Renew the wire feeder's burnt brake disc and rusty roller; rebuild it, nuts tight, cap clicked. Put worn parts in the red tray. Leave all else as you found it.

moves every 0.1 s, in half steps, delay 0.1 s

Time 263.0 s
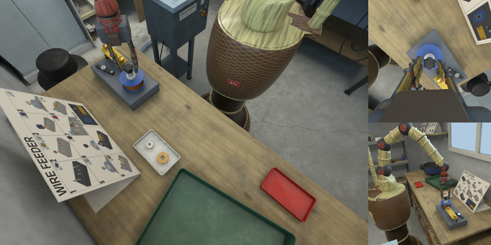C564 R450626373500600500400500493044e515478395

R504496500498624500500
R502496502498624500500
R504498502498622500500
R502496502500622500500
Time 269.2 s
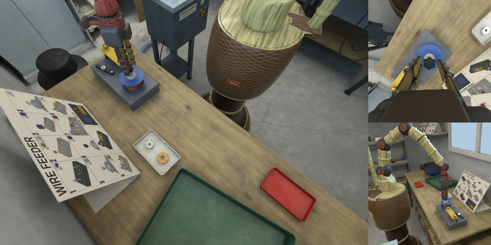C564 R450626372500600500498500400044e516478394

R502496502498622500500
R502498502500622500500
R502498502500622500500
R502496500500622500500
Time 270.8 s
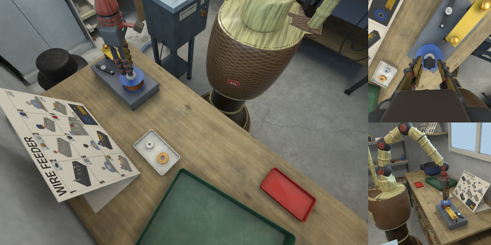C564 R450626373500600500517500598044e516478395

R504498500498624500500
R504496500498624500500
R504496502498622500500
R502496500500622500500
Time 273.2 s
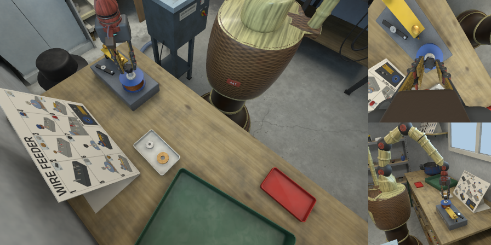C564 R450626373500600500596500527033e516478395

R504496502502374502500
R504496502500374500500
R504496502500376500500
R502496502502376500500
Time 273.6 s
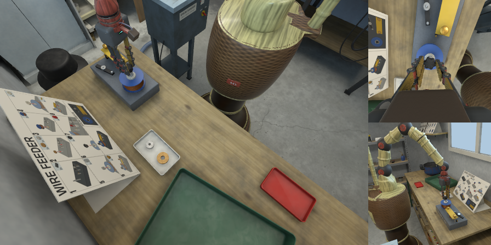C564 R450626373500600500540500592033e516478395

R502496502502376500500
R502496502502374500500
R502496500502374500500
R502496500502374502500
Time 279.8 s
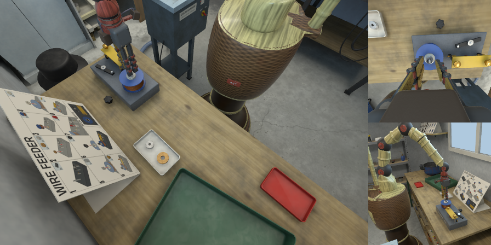C564 R450628373500600500428500570034e515479394

R504524502
R504506500
hold
hold
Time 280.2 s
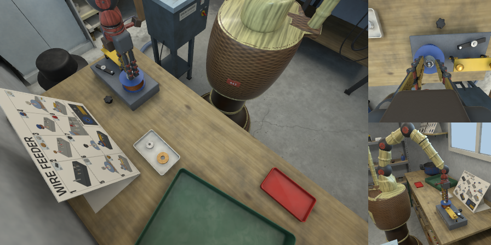C564 R450633373500600500428500570033e512482393

hold
hold
hold
hold
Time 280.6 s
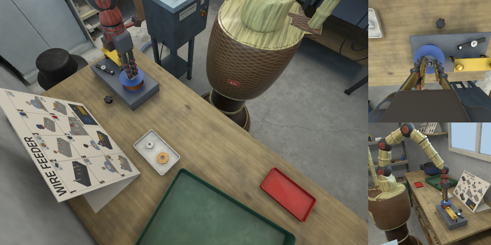C564 R450633373500600500428500570021e512482393

R502496502500500500494
hold
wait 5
R504480500
R504460500
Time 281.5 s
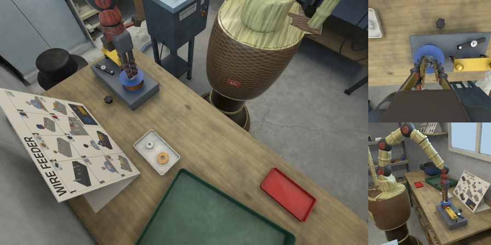C564 R450633373500600500428500570021e512482394

R504438502
R511432509
R525450525
R543482543
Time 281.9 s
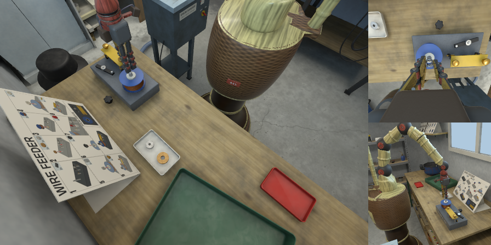C564 R450623373499600500428499570021e518476396

R558526559
R565560568
R563588564
R556600557
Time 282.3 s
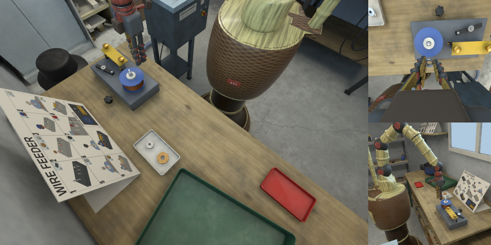C564 R460626384500600500428500570021e522474400

R545612543
R535614532
R522604519
R511586509
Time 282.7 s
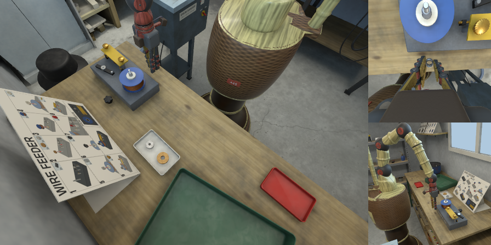C564 R469649393500600500428500570021e512484402

R504558504
R504536502
R502512500
R504502500
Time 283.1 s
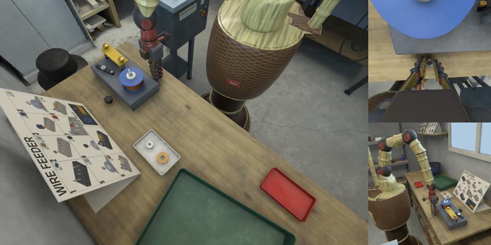C564 R470663394500600500428500570021e504494401

hold
hold
R502498500
hold
hold
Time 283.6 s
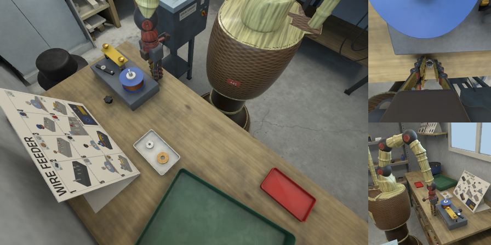C564 R471663394500600500428500570021e504495401

hold
R502496500
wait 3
R502496502500500500513
hold
hold
R504498500
hold
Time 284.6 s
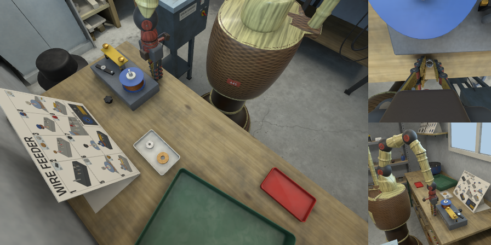C564 R470663394500600500428500570021e504495401

hold
hold
hold
hold
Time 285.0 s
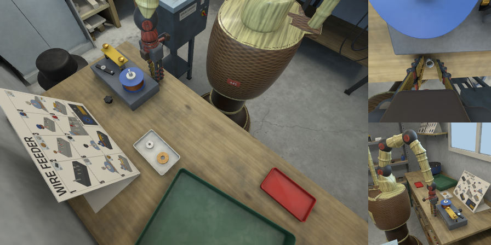C564 R471663394500600500428500570034e504495401

hold
R502478500
R502456500500500500515
R498422498
R497396494
R484376482
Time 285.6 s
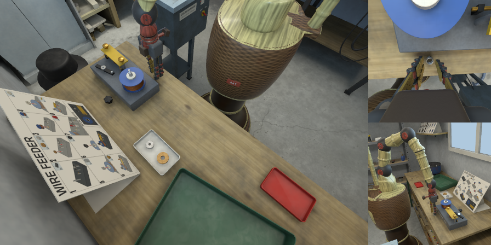C564 R471656394500600500428500570034e509489402

R471374471
R453384452
R439400439
R430426427
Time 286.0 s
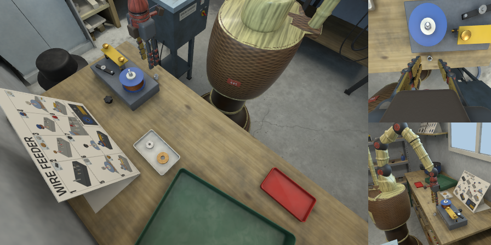C564 R465632388499600500428499570049e521475402

R430452426
R448486444
R468508464
R489512487
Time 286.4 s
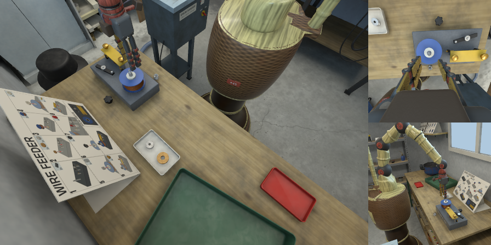C564 R451622375500600501428500570049e519475396

R496502496
hold
hold
R502510500
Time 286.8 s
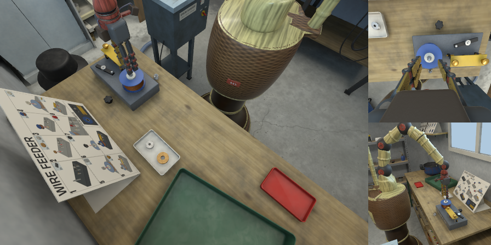C564 R450624373500600500428500570049e517477395

R502524500
R502542500
R502546500
R504542502
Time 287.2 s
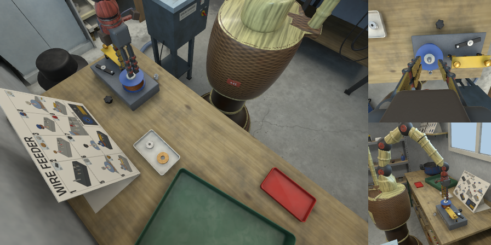C564 R450628373500600500428500570049e514479394

R502528502498500502482
R502512502
R504504500
hold
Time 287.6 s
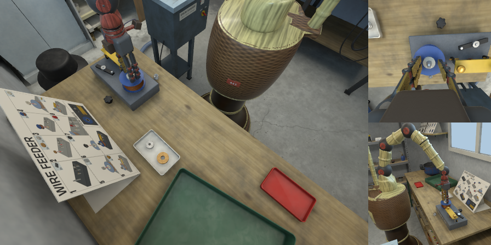C564 R450636373500600499428500570049e511483393

hold
hold
hold
hold
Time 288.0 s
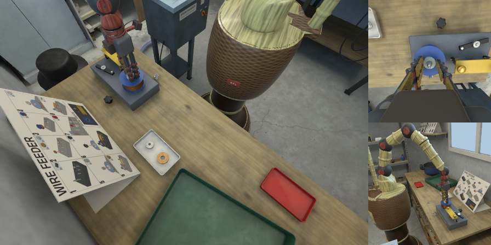C564 R450636373500600499428500570036e511483393

hold
R502496502500500500495
hold
hold
R504496500
